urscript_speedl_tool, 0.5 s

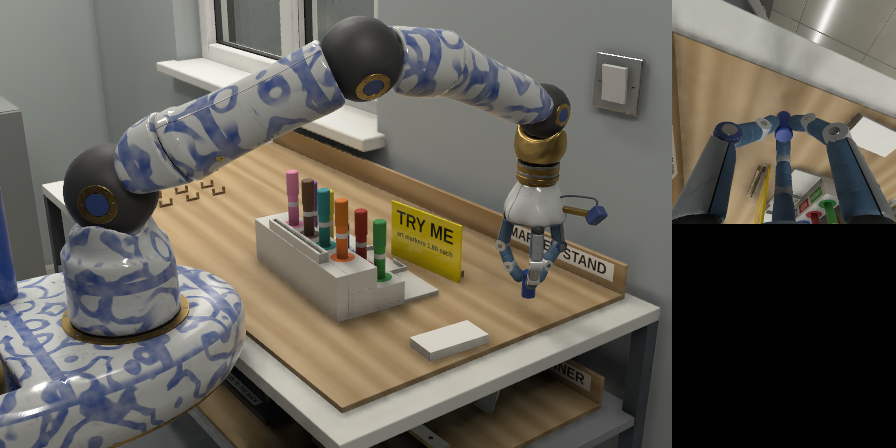R 280 543 1153, 0 100 0, -91 0 -42, 14, tips 0 -15 146, 12 7 146, -15 7 146. Base. Camera 612, -1 37 93, 100 2 0

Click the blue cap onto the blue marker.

speedl(in_tool([-0.141, 0.112, -0.099, -0.01, 0.01, -0.06]), a=5)
rq_move(255)
set_thumb([0.000, 0.008, -0.005])
set_index([-0.011, -0.007, -0.010])
set_middle([0.013, -0.005, -0.010])
set_base([0.000, 0.000, 0.000])
